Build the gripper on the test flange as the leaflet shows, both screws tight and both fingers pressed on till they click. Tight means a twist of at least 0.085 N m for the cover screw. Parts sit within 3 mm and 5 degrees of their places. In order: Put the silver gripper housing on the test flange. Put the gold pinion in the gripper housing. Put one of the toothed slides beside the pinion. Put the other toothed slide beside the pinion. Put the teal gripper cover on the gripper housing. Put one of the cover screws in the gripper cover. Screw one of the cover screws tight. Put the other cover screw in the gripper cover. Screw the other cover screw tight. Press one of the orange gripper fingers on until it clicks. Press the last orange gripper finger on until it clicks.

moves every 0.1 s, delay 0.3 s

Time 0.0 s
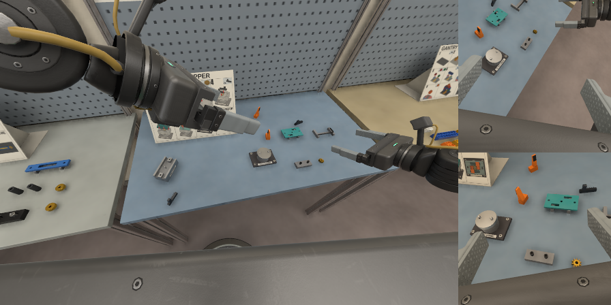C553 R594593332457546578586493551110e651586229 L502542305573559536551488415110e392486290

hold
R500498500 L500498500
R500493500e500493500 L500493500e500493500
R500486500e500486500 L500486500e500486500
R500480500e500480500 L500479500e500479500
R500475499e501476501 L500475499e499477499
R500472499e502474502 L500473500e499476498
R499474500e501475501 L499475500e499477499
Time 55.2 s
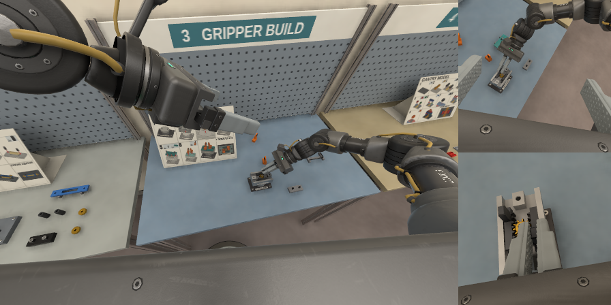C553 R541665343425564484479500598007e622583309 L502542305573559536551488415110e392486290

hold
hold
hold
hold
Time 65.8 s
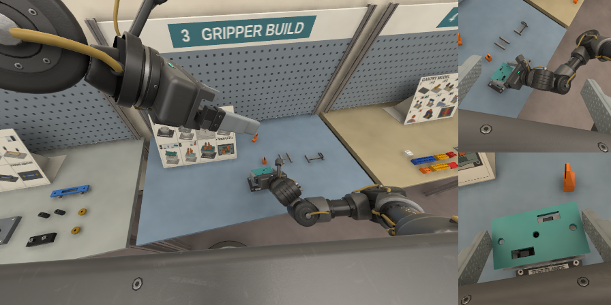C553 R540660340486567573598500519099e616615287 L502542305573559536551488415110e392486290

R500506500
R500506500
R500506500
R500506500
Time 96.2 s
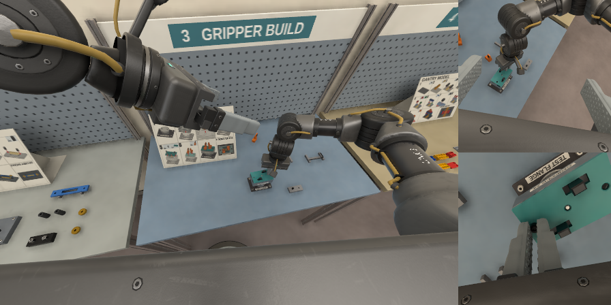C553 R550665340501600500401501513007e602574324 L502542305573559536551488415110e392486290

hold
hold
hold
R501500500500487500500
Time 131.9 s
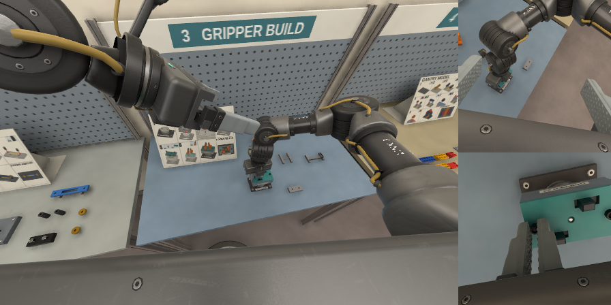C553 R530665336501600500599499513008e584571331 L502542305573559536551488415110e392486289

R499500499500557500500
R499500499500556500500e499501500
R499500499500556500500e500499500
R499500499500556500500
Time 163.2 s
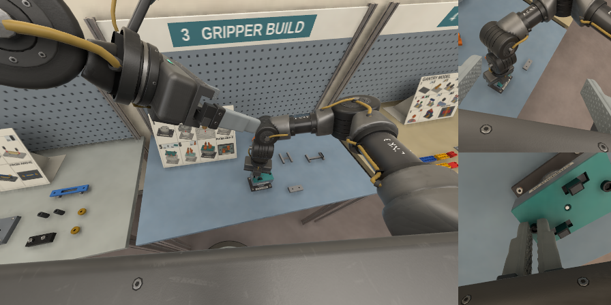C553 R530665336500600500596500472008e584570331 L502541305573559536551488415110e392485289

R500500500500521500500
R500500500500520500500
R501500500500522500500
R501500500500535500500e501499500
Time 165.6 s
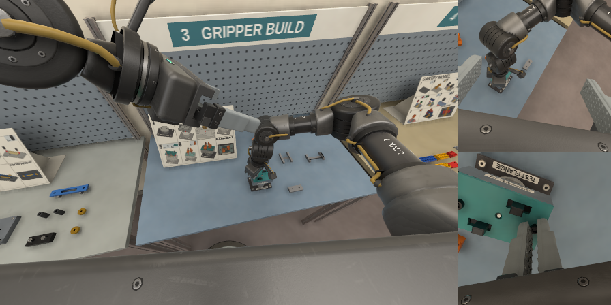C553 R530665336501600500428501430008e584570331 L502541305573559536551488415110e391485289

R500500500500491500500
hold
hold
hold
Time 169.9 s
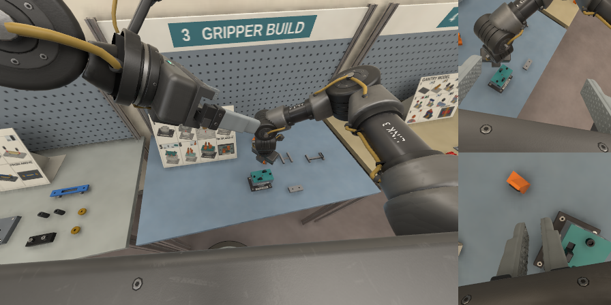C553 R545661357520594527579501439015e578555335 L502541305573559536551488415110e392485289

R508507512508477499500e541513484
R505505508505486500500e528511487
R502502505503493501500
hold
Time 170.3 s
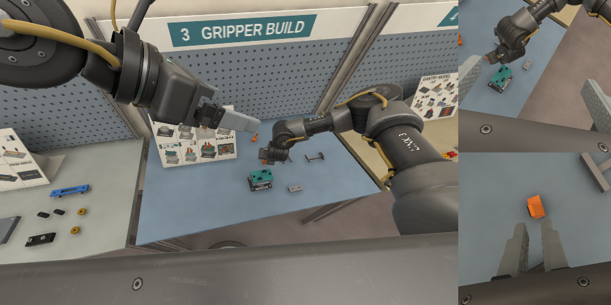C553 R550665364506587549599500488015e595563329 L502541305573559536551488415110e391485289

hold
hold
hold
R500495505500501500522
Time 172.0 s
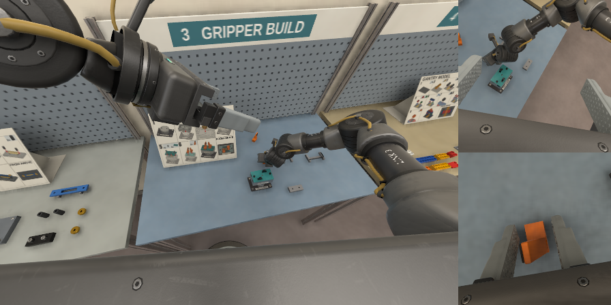C553 R551684374502585553600500496037e595579326 L502541305573559536551488415110e391485289

R500499500500500500463
hold
R500500500
hold
hold
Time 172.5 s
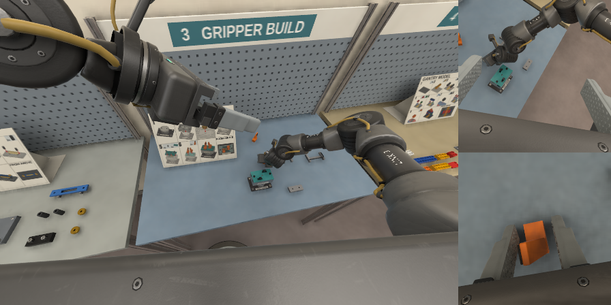C553 R551685374502585553600500496037e595579326 L502541305573559536551488415110e391485289

hold
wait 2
R500494500
R500486499
R499475498
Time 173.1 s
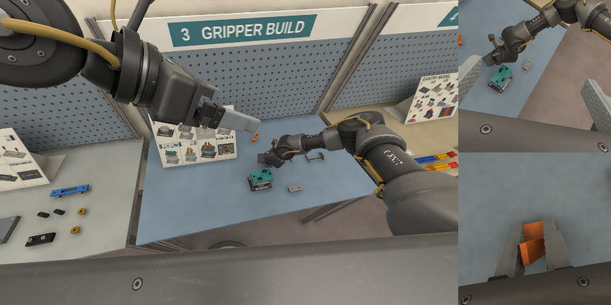C553 R551684374502585553600500496019e595579326 L502541305573559536551488415110e392485289

R498469494500498500500
R494461487500496500500
R491459477500495500500
R487460468500494500500
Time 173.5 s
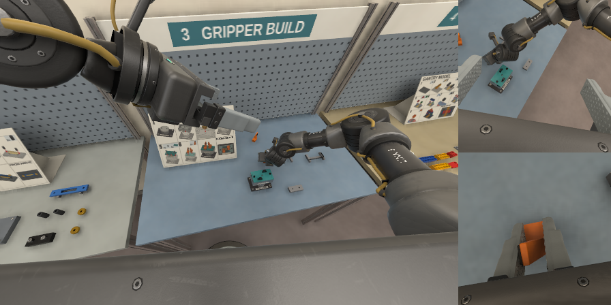C553 R551680374502585553600500496019e597576326 L502541305573559536551488415110e391485289

R485466462500494499500
R483473457500493499500
R482479455500493500500e488489506
R483488457499493500500
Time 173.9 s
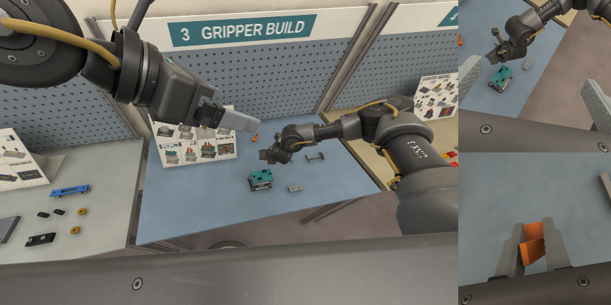C553 R548664366498585553600501503019e602567326 L502541305573559536551488415110e391485289

R485496462499493500500
R490504473500494499500
R494508483500496499500
R497507493500498500500
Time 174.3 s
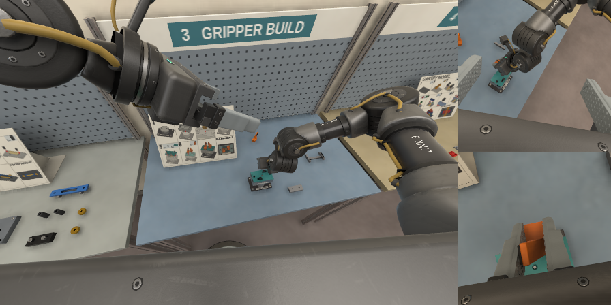C553 R541655349493584553599501512019e599563328 L502541305573559536551488415110e392485289

hold
hold
hold
hold
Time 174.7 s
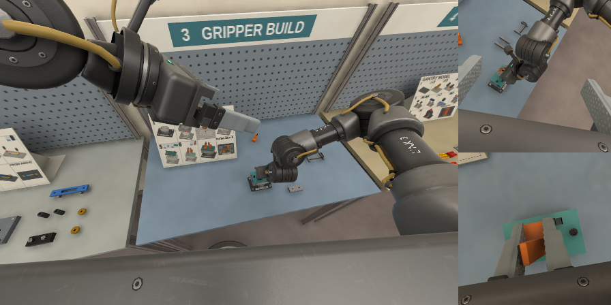C553 R538657341490585552598500518019e595566329 L502541305573559536551488415110e392485289

R505501503
R510503506
R512504507
R510504506500500500500
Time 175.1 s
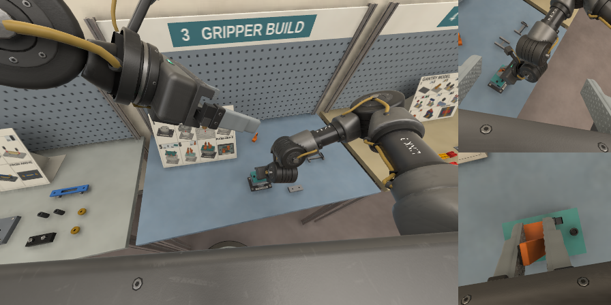C553 R538658341490585552598500518019e596566329 L502541305573559536551488415110e392485289

R506502504
hold
hold
hold
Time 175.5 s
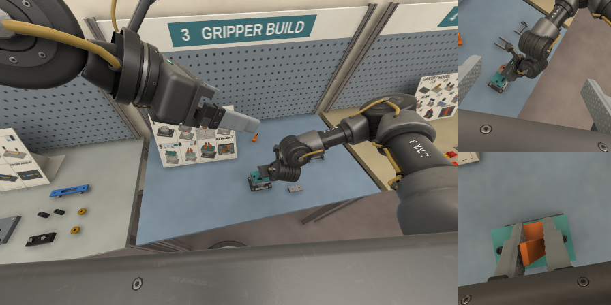C553 R542659343490585552598500518019e602567326 L502541305573559536551488415110e391485289

hold
R501501499
R501504499
R501505500
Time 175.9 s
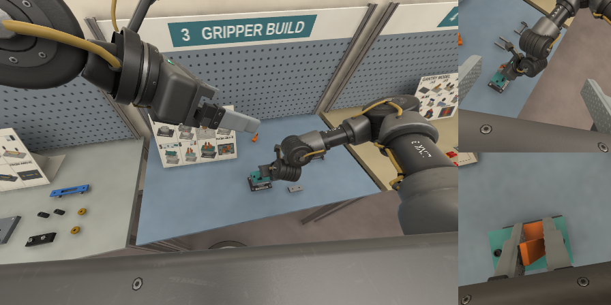C553 R543659344490585552598500518019e603567326 L502541305573559536551488415110e392485289

R500506500
R500506500
R500507499
R500506500
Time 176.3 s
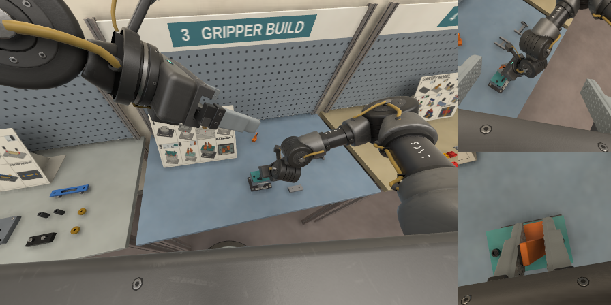C553 R543660344490585552598500518019e603568325 L502541305573559536551488415110e391485289

R500505500
R500505500
R500505499
R500506500
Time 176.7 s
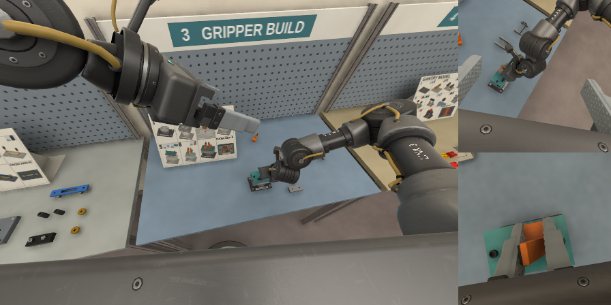C553 R543662344490585552598500518019e604570325 L502541305573559536551488415110e392485289

hold
R500501501500500500500
R500501500499500500500
hold
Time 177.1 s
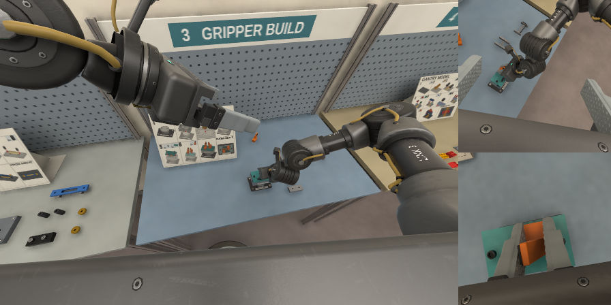C553 R543663344490584553598500518019e604571325 L502541305573559536551489415110e392485290

hold
hold
hold
R501501500
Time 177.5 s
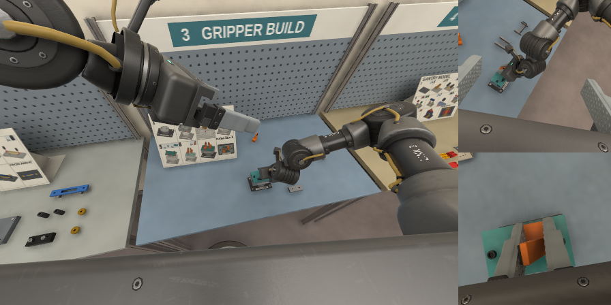C553 R543663344490585552598500518019e604570324 L502541305573559536551488415110e392485289

R501501500499499499500
hold
R501501500
hold
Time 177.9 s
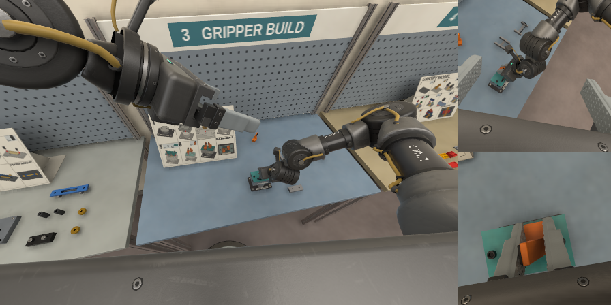C553 R543663344490584553598500518019e604571324 L502541305573559536551488415110e392485289

hold
R501501500500500500515
R501501500500500500504
hold
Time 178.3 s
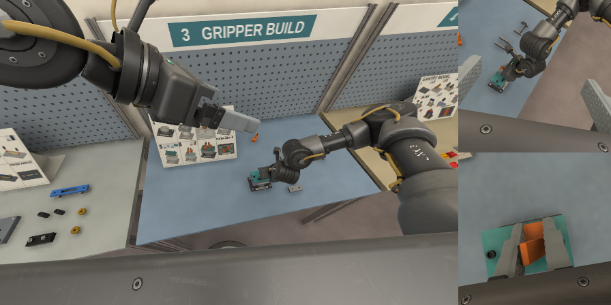C553 R543663344490585552598500519019e605570324 L502541305573559536551488415110e392485289

hold
hold
hold
hold
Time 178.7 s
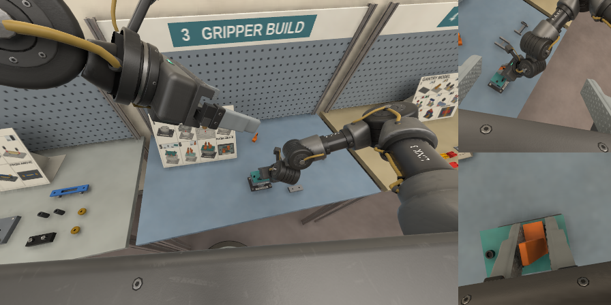C553 R543663344490585552598500519023e605571324 L502541305573559536551488415110e392485289

hold
R500495500500500500528
R500489500
R500482500
R500478500
R500473505498496499500
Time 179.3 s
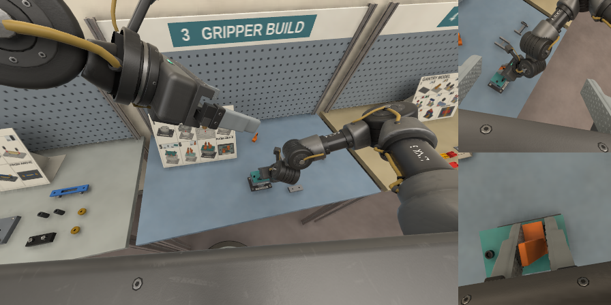C553 R543663344490585552598500519023e605570324 L502541305573559536551488415110e392485289

R500471511496491498500
R501473521494486498500
R501478529493483498500
R501483535493482498500
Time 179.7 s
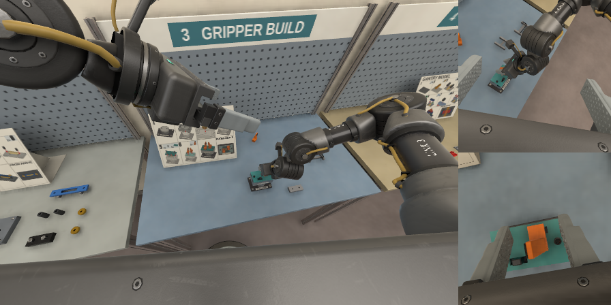C553 R543655344489585551598500521051e605563325 L502541305573559536551488415110e392485289

R501487538494482497500e503481499
R500490541494483497500
R500493544494482496500
R500495546494482496500
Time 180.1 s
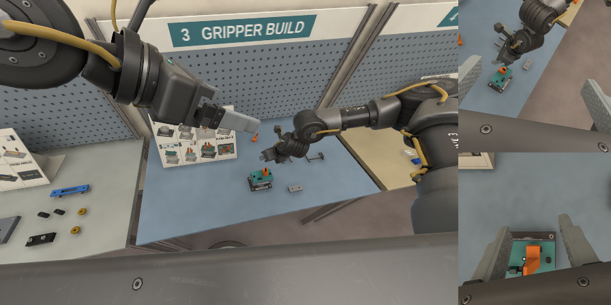C553 R543645355482590541591499541051e611554323 L502541305573559536551488415110e391485289

R501496547495482496500
R502497549495483495500
R502499549495483495500
R501498545496486495500
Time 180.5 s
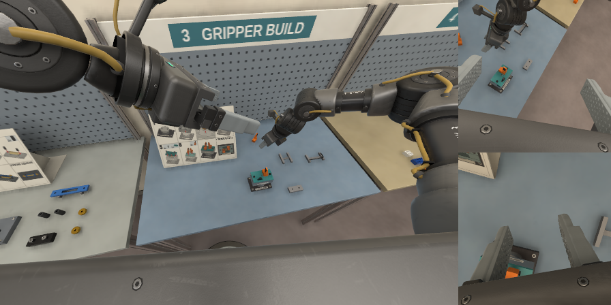C553 R544643372479594528578499562051e607549326 L502542305573559536551488415110e392486289

R500498539498489496500
R500498527499493497500
R501498516500496498500
R502499507
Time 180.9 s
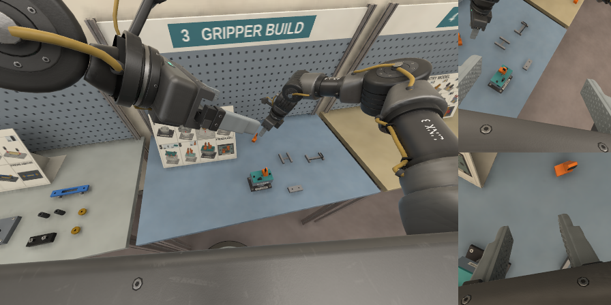C553 R544642391479596516562500578051e590549332 L502542305573559536551489415110e392485289

hold
R501500500500500500500
hold
hold
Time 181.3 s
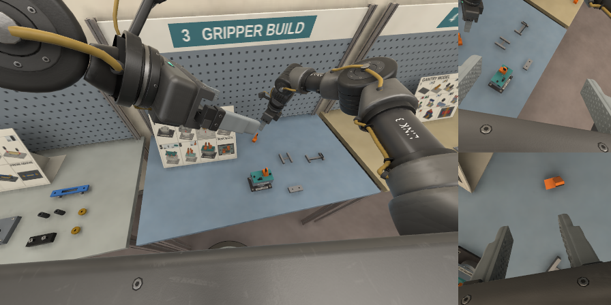C553 R545642398481597514556500583051e580550334 L502542305573559536551488415110e392486289

hold
B504500500
B516500500
B529500500
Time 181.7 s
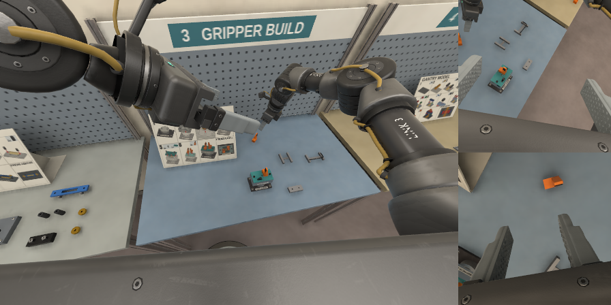C553 R545642399481597514556500583051e579550334 L502542305573559536551488415110e392486289

B535500501
B530500501
B516500501
hold
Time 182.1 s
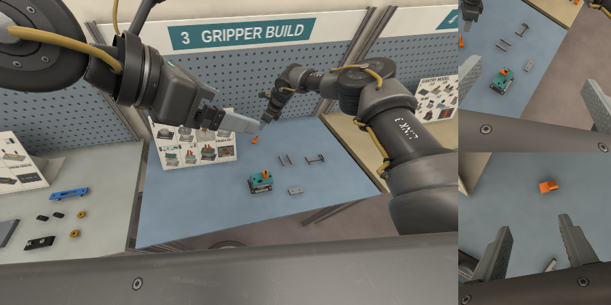C553 R545641400481597514556499583051e579550337 L502541305573558536551489415110e392486292

hold
hold
hold
R500500498
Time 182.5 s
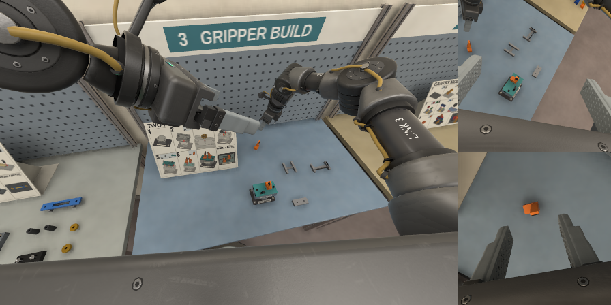C554 R545644396481597512556501583051e580549328 L502543304573559535551487415110e392485282

hold
hold
hold
hold
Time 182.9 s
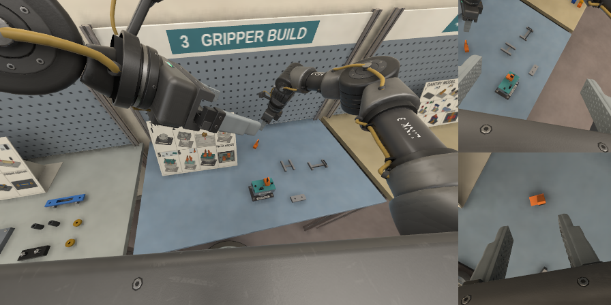C553 R545640400481597515556499583051e579550338 L502541305573558537551490415110e391485293

hold
R500496495 L501498492
R500504500e500504500 L499504500e500504500
R499514503e500511500 L499512506e500511500
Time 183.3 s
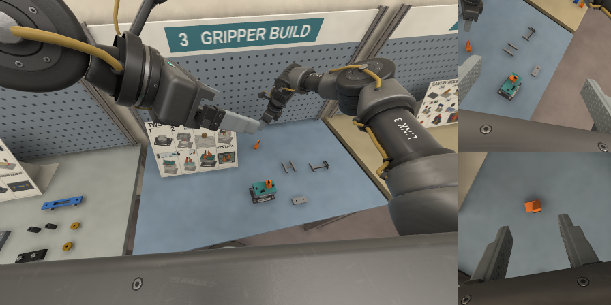C554 R545643398481597513556500583051e579550332 L502542305573559535551488415110e392486287

R500522503e500519500 L499521506e500519500
R500526501e499525500 L500526501e501524502
R501527499e498528500 L501528497e502526504
R500525498e499526500 L501525496e501524502
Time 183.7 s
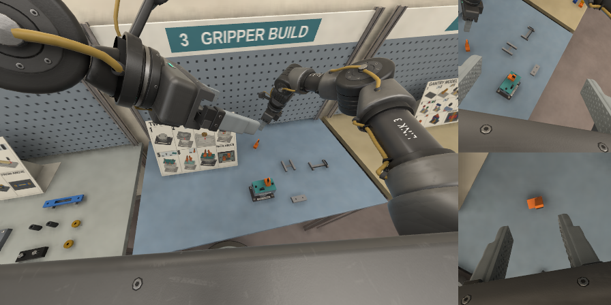C553 R545642399481597514556499583051e579550335 L502542305573559536551489415110e392486290

R500523499e500523500 L500524499e500523501
R500522500e501521500 L499522501e499522499
R500522501e500522500 L499522501e499522500
R500521500e500521500 L500521500e500522499
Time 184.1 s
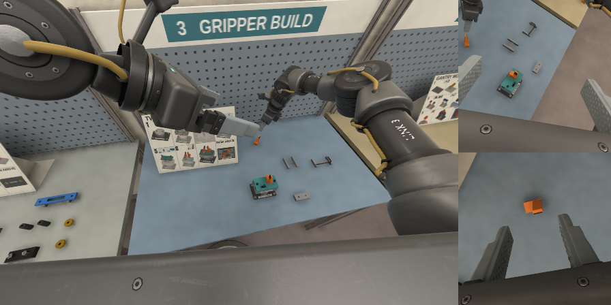C553 R545643399481597514557500583051e578552335 L502544305573559536551488415110e392486291

R500521499e500521500 L501521499e500522499
R500518499e501520500 L500518499e499522497
R500512500e501515500 L500512499e498517496
Le499508497
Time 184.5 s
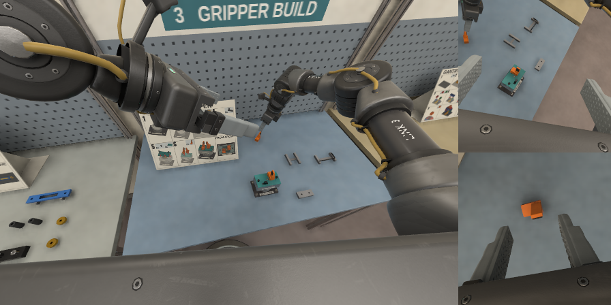C553 R545644399481597513556500583051e579551334 L502544305573559536551488415110e392486290

hold
hold
hold
hold
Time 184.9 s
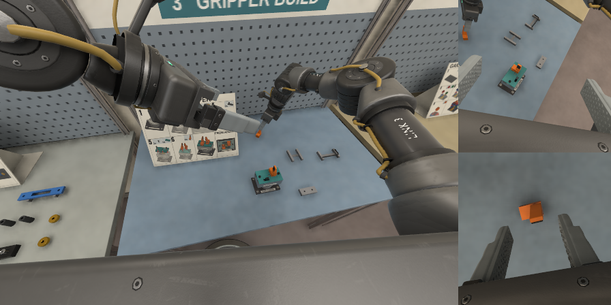C553 R545641399481597514556500583051e579550334 L502542305573559536551488415110e392485289

R498507500
R495514500500499500500
R492525500500498500500
R491531501500498501500
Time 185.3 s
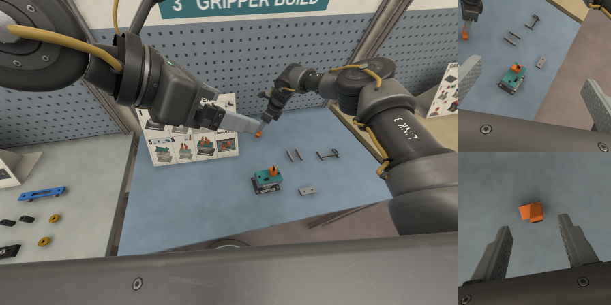C553 R545642399481597514556500583051e579550335 L502542305573559536551488415110e392486289

R493531501
R497528501
R499521500
R500516499500499500500
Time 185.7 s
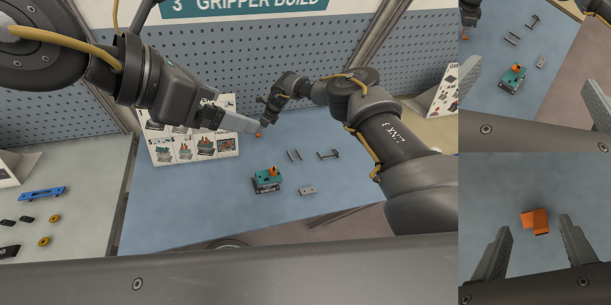C553 R542650399480597513555500584051e575556335 L502542305573559536551488415110e392486289

R500508500
hold
hold
hold
